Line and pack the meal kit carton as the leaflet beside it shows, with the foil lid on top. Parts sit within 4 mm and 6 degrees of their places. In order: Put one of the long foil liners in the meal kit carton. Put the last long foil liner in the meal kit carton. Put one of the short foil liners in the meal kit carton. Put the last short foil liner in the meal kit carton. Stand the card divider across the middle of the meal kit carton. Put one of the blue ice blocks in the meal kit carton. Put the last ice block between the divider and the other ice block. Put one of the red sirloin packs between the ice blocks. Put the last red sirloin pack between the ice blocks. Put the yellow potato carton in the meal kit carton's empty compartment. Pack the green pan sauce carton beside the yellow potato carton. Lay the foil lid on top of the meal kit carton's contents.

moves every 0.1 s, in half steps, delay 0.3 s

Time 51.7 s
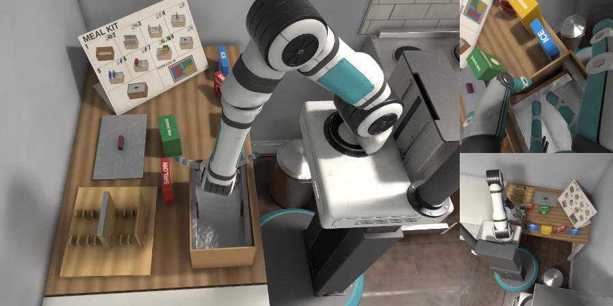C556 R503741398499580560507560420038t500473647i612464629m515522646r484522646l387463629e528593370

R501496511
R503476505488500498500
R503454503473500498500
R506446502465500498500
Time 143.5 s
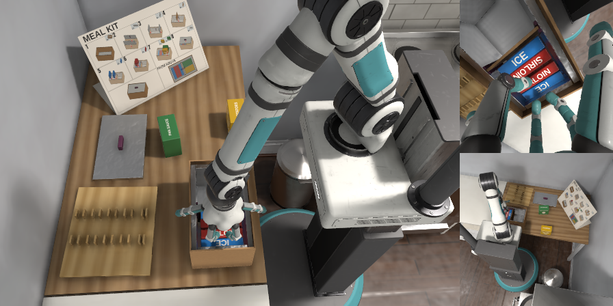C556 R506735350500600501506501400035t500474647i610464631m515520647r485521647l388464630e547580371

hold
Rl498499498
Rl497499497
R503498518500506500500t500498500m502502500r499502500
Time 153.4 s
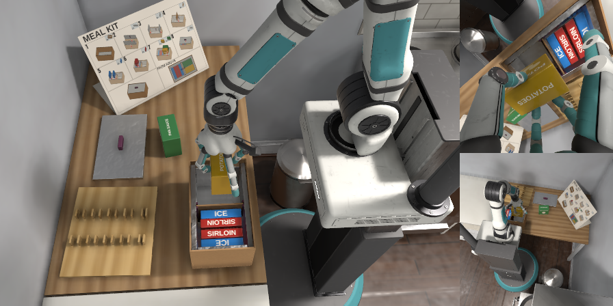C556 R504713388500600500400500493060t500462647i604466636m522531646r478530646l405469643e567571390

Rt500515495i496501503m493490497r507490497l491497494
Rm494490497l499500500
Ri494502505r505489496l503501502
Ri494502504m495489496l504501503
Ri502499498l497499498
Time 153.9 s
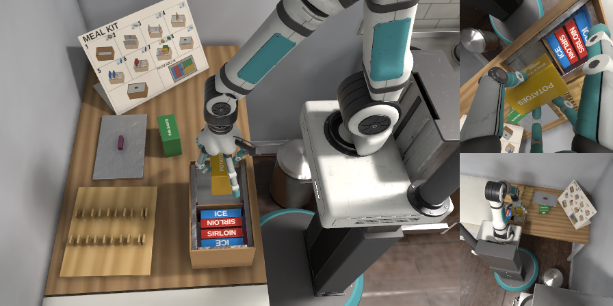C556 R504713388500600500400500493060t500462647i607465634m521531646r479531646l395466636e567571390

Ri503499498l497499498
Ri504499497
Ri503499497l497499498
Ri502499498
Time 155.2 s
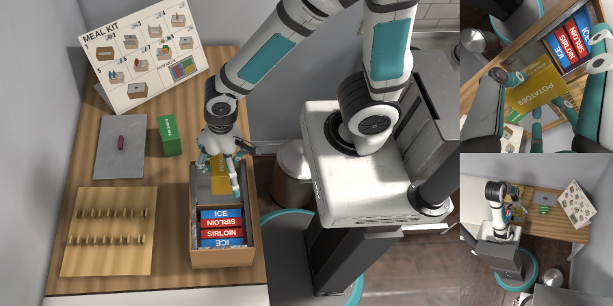C556 R504713388500600500400500493059t500462647i610465631m521531646r479531646l394465635e567571390

R501568502501500490500
R499568502500500485500
R501566502501500484500
R504562501501500484500
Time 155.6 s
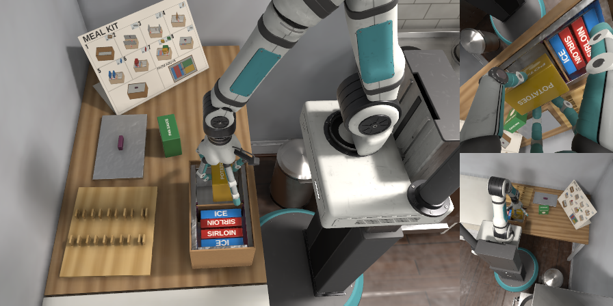C556 R505725388503600501400503492059t500462647i610465631m521531646r479531646l394465635e554575390

R504552501500500485500
R506540502501500490500
R504526501500500494500
R504512501
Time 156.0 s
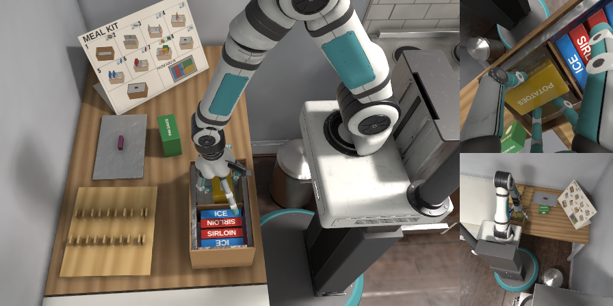C556 R505741388515599502402515492059t500462647i610465631m521531646r479531646l394465635e534585389

R501502502
hold
R501498502
hold
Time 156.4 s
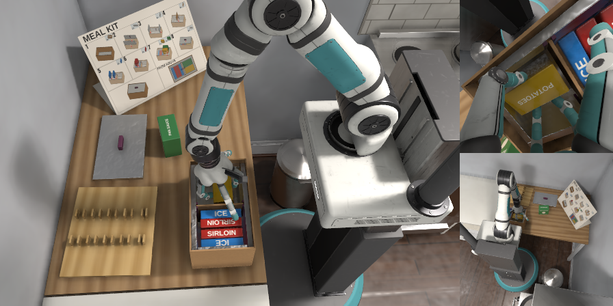C556 R505748387521598502403521492059t500462647i610465631m521531646r479531646l394465635e527591388

R501500502t500511496i502499498m496492497r503492497l498499498
Rt500504499i501500499m499497499r501497499l499500499
Rt500499500i499500500m500501500r500501500l500500501
Ri499500501m501501500
Rm501501500r499501500
Rt500500499m501501500r499501500
Rt500498499m502502500r497503500
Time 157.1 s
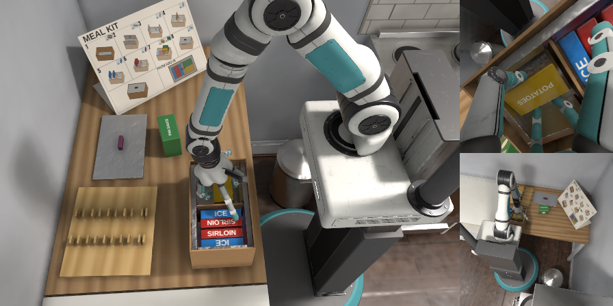C556 R505748388521598502403521492061t500460647i610465631m521531646r479531646l393465634e527591388

Rt500498500r498502500
hold
R502492501
R502484501
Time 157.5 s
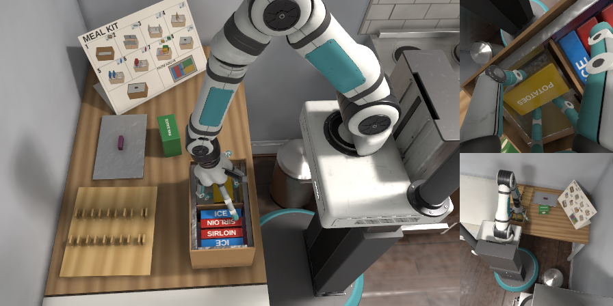C556 R505748388521598502403521492066t500457646i610464631m523533646r478533646l395466636e526591388

R503480503
R503478503
R502472501i501500500r499500500l497499498
R502464501499500502500i502499499m501501500l496499496
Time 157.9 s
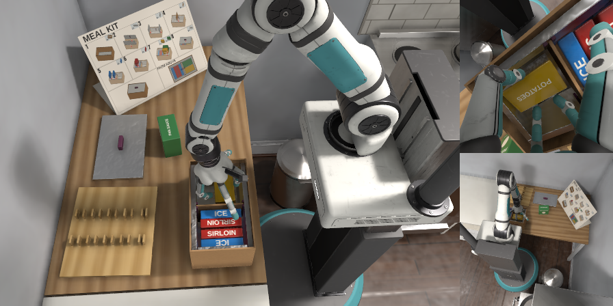C556 R505746388521598502403521492068t500456647i610464631m523534646r477534646l395466636e528590388

R504452501498500514500i502499499r499500500l495499496
R503448503499500525500r499500500l495498495
R505466504499500516500m501500500l496499496
R504488501i502500498
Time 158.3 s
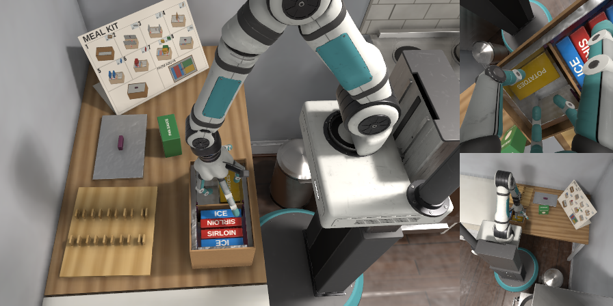C556 R505739387519598501402519492068t500457647i612464630m524534646r476534646l393465634e533586389

Rl498499498
Rl498499498
Ri503499497
Rl496499496
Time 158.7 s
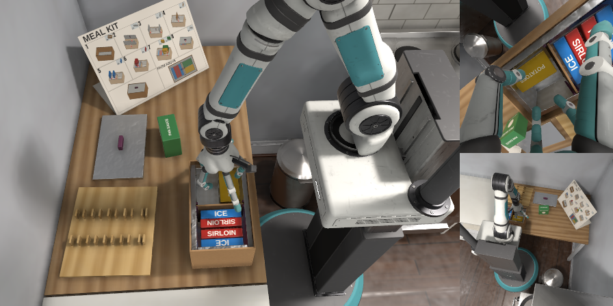C556 R505733388509600501401509492069t500457647i611464631m525534646r476534646l391465633e544579389

hold
Ri502499498
R495488511499500502500t500497499m503503500r497504500
R484466524499498502500t500494499m505506500r495506500
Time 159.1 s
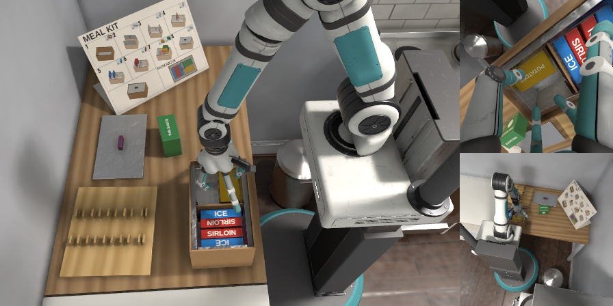C556 R505734388509600501401509492069t500457647i612464630m525534646r476534646l391465633e543579389

R466466550499496502500t500492500i500500499m505507500r494507500
R443492579499492504500
R429512597501492504500
R423516602501492504500i502499498
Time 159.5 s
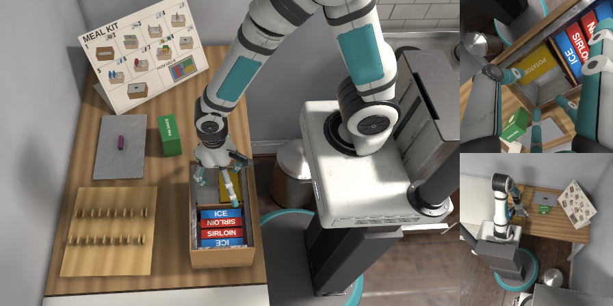C556 R502729391508600501401508491078t500452646i613463629m528538646r472538646l391465633e546578391

R423516602501490504500i502499498
R426516601501490504500
R426516601500490506500i504499496
R426516601500490506500i504499496
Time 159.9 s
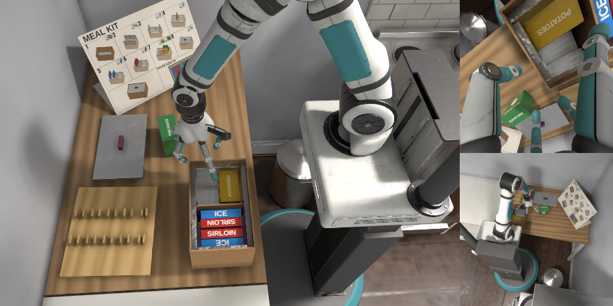C556 R486731412505600500401505484087t500448647i610464632m530541646r469541646l391465633e539582399

R432518594501492504500
R440524580501492504500
R457530558501494504500
R479534529
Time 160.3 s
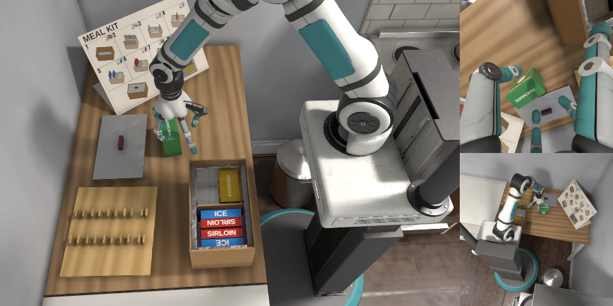C556 R469735434502600500403502477087t500448647i610464631m530541646r469541646l391465633e529592411

R493528508
R500512500
hold
hold
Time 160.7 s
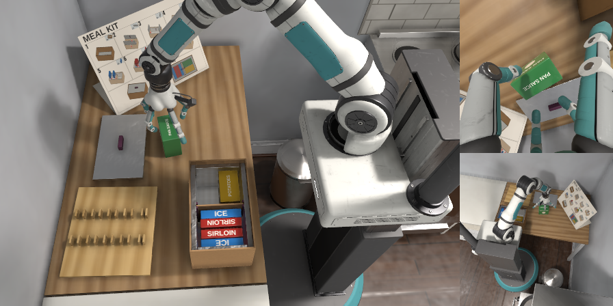C556 R460742445501600499404500474087t500448647i610464631m530542646r469541646l391465633e522602419

hold
hold
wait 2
R503498497
hold
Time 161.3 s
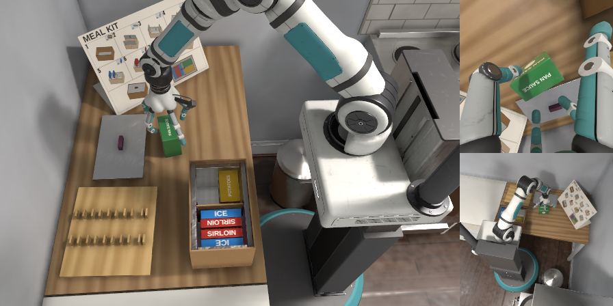C556 R460743445500600500404500474087t500448647i610464631m530542646r469541646l391465633e521603419

hold
hold
R502512499t500504500i502499498m498497500r502498500
R502526499t500505500m497496500r503497500
R501532498t500505500r503497500
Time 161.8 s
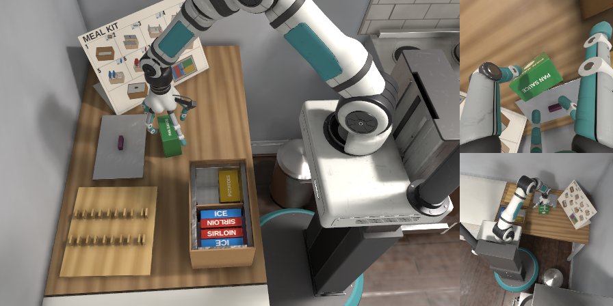C556 R460743445500600500404500474087t500448647i610464631m530542646r469541646l391465633e521603419

R501530498t500505500m497496500r503496500
R502524499t500505500m497496500
R502514501t500505500r503496500
R504506501t500505500m497496500r503496500
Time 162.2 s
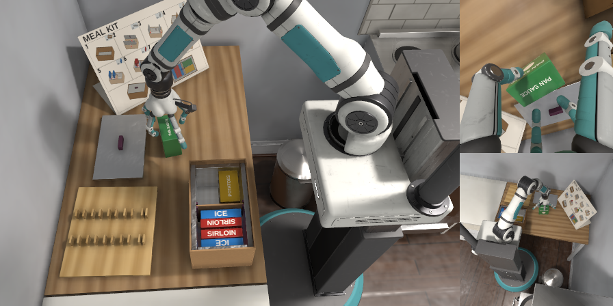C556 R460748444500600500404500474079t500453647i611464631m528538646r472539646l391465633e519606419

Rt500505500m497496500
Rt500505500r502497500
Rt500501500m501500500r502497500
Rr500499500
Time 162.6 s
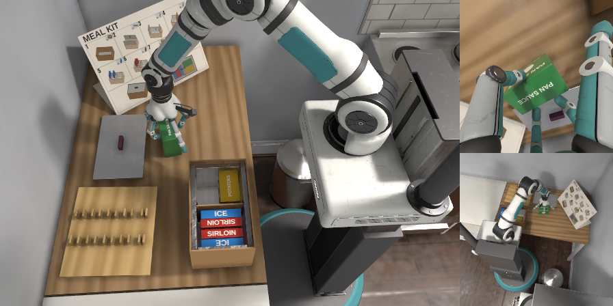C556 R460752444500600500404500474069t500459647i611464631m525534646r475535646l391465633e517608420

Rt500505498m498497499r501498499l497499497
Rt500509498i499500501m496494499r503496499l499499499
Rt500511497i495502504m495493498r504494498l503501502
Ri493502506l505502504
Ri494502505m496493498r504493498l506502505
Ri494502505m496492498l503501502
Rl501500501
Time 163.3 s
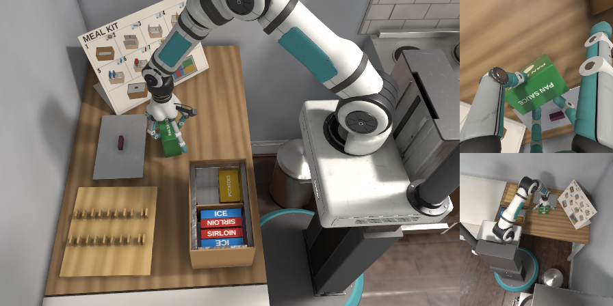C556 R460752444500600500404500474063t500462647i609464633m523533646r477533646l392465634e517608420

hold
Ri498501501l503501502
Rl502501501
R501494498
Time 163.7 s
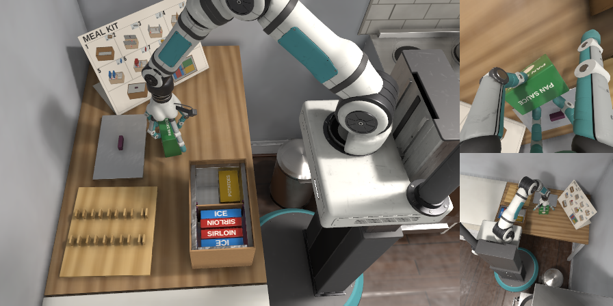C556 R460752444500600500404500474062t500463647i602467639m523532646r477532646l399467639e517608420

R501468498i496501502l502501501
R502438501i495502503m497492498r503494498l504501502
R504414499i494502503l505501503
R507400496i495502503
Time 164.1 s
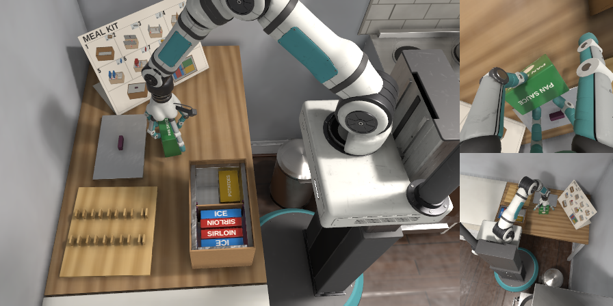C556 R460751444500600500404500474062t500463647i599468640m523532646r477532646l402468641e517608420

R512394483500502500500i496501502l504501502
R521400467500504500500i496501502l502501501
R533414445500506500500
R545430426500508500500r502493499l501501500
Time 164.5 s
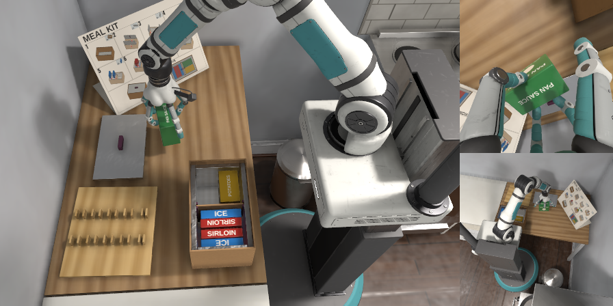C556 R461732444500600500403500474062t500463647i593470644m523532646r477532646l406469643e525597417

R555450410500508500500
R559468401499508498500
R562480398499510498500m497492498l502500501
R562484398498510499500
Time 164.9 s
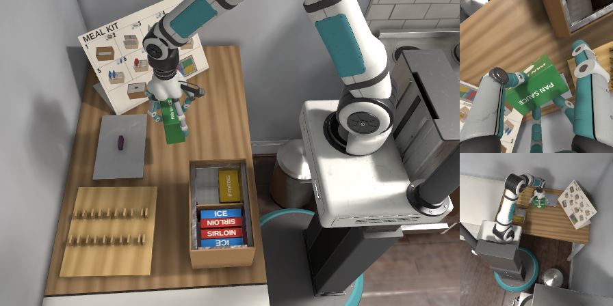C556 R469714430499600501402499479062t500463647i590471645m523532646r477532646l409471644e539584407

R562482398498510499500
R562484400498510499500
R555492408498510499500
R546502424498508499500
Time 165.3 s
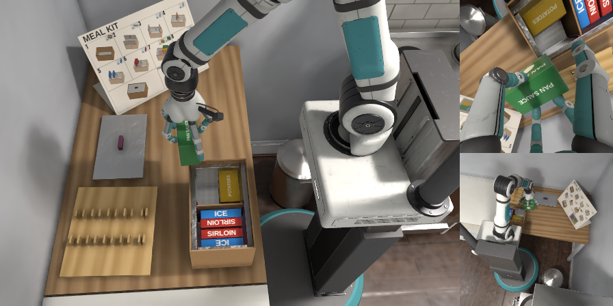C556 R483710407500600500401500486062t500462647i590471645m523532646r477532647l411471645e552575397

R531518453
R514528481498502499500
R503520497
hold
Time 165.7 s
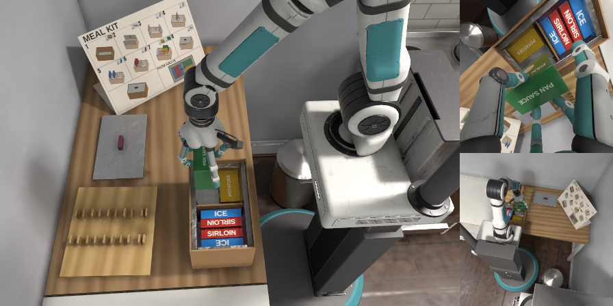C556 R494709388499600501400500493062t500462647i590471645m523532646r477532647l411471645e563572391

hold
hold
R502498501
hold
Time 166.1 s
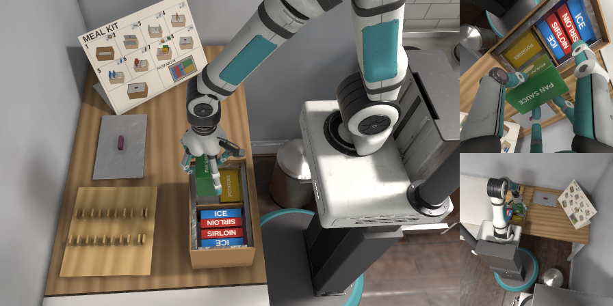C556 R495713387500600500400500494062t500462647i590471645m523532646r477532647l411471645e560572390

Ri503499498m498492498r502493498l496499498
Ri505498497l494498497
Ri506498497
Ri505498497l495499497
Ri505499497
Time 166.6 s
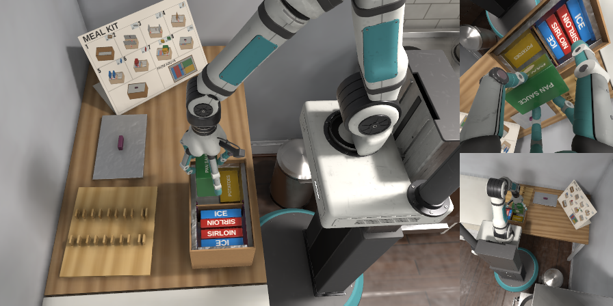C556 R495713387500600500400500494062t500462647i590471645m523532646r477532647l410471645e560572390

Rl497499498
Ri504499497l496499497
Ri504499497l496498497
hold
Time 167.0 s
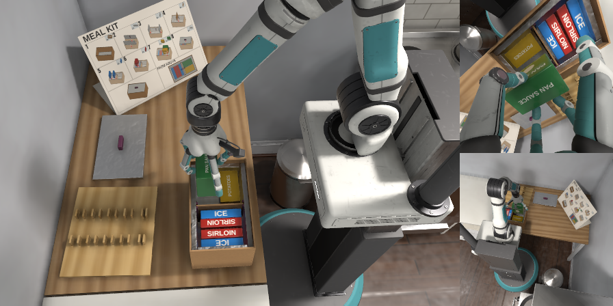C556 R495713387500600500400500493062t500462647i597468641m523532646r477532646l404469642e560572390

hold
hold
hold
R503498505
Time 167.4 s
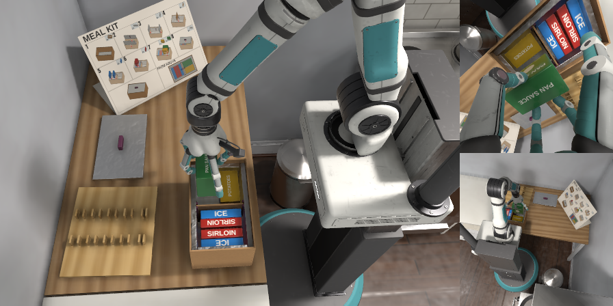C556 R495713387500600500400500493062t500462647i602467638m523532646r477532646l400467639e560572390

hold
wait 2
R503514503
R503532503
R501538502500498500500
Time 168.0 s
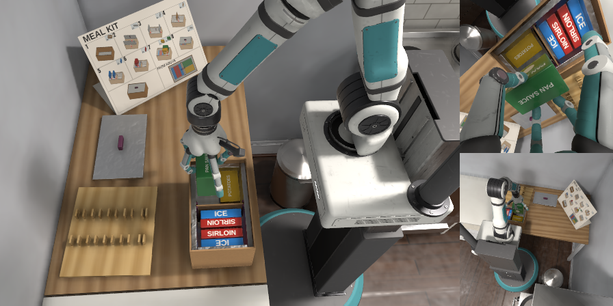C556 R495713387500600500400500493062t500462647i602467637m523532646r477532646l400467638e560572390

R501538502
R503538503
R504538501
R504544501
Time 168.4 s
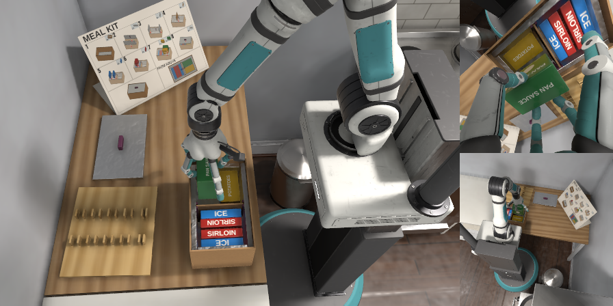C556 R495719387500600500400500493062t500462647i602467637m523532646r477532646l400467638e555574390

R506550502
R506548502
R503542503
R503530503
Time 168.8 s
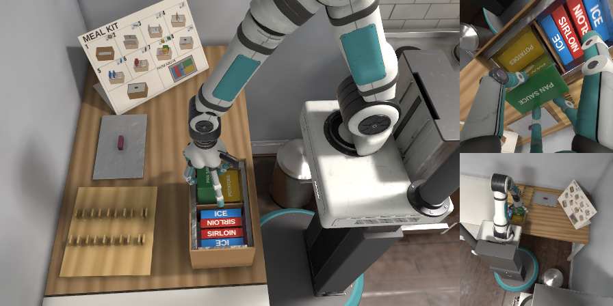C556 R495729387500600500400500493062t500462647i602467637m523532646r477532646l400467638e546578390

R504516501
hold
hold
R501498502
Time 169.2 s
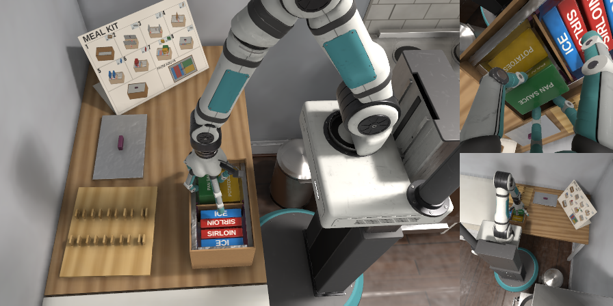C556 R495739387500600500400500493062t500462647i602467637m523532646r477532646l400467638e537583389

hold
Rt500501500i505498496m502503500r498503500l495499497
Rt500501500
Rt500501500l496499497
Ri504498496m503502500r497502500
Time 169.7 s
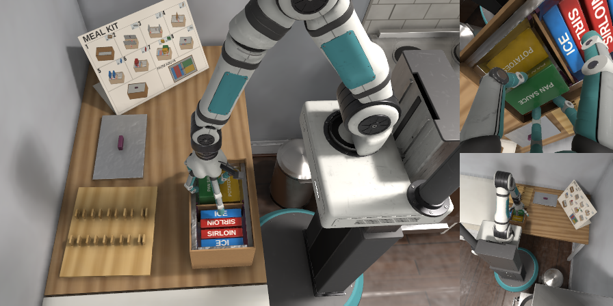C556 R495740387500600500400500493062t500462647i602467637m523532646r477532646l400467638e536584389

Ri504498496m503503500r497503500l498499498
Rt500499500i505499496m502503500l497499498
Rm502504500r498503500l497499497
Rr498503500
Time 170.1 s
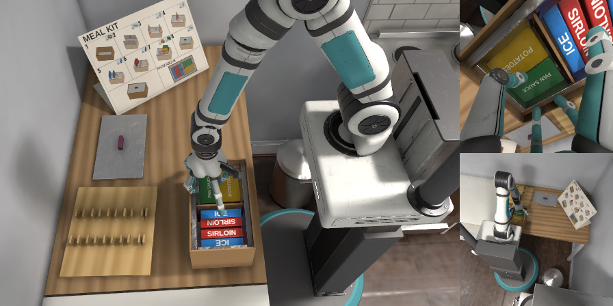C556 R495740387500600500400500493066t500463647i607465633m525535647r475535647l395466635e536584389

Rl498500498
Rm501501500r498503500l496499497
Rm501501500r498504500l496499497
Rr498504500
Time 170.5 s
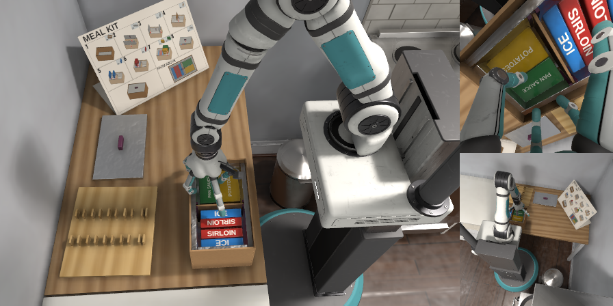C556 R495740387500600500400500493072t500462647i611464630m528538647r472538647l393465633e536584389

hold
R501498502r498504501
R501486502
R501474502
R502472501r500502500
R504478501r501499500
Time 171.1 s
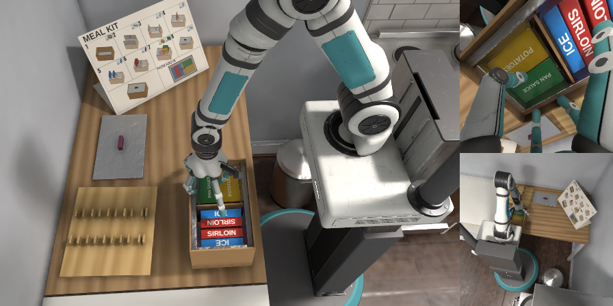C556 R496739387500600500400500493075t500462647i612464629m529540647r471540647l388464630e536584389

R504488501r501498499
Rr501497500
hold
hold
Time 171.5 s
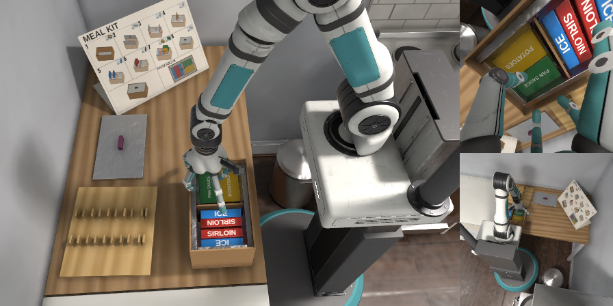C556 R496734387500600500400500493076t500462647i612464629m529540647r470542647l388464630e541581389

R493468508t500504500i501499500m498497500r502498500l499499499
R480446517t500508500m496494500r504495500
R450466539t500511500m494492500r505493500
R419500561t500506500m493491500r506491500
R403524571t500505500m493491500r507491500
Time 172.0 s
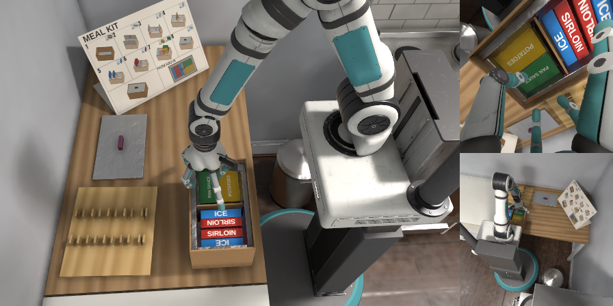C556 R494730388500600500400500493072t500464647i613463629m528539647r472539647l388464629e544579390

R401534572m493491500r507490500
R403538571m494491500r507490500
R405538572t500504498m499498499r502497498l500500501
R405538572t500500499m500499500r501498500
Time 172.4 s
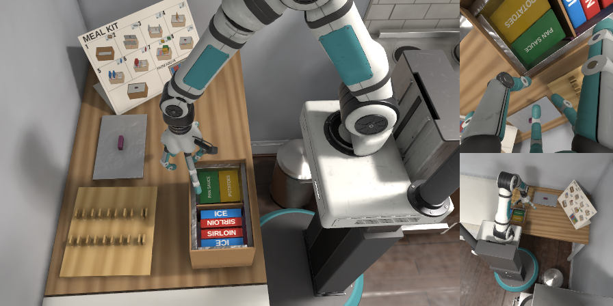C556 R476731401500600499400500493049t500473647i613463629m520528647r479529647l388463629e537583395

R404538569t500499500m498498500r502498500
R404538569501502502500t500502499m498497499r502497499l501501501
R406538570t500508497i497501503m495494497r505494497l504502503
R406538568t500499500i500500499m499499500r501499500l499500499
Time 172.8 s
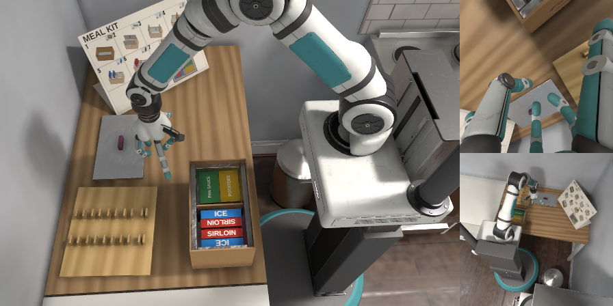C556 R454740417501600499400501493039t500475646i613463629m517524646r483523647l387463629e521598403

R409536566
R419538559t500495502
R433542549i502499498
R458542529i502499498
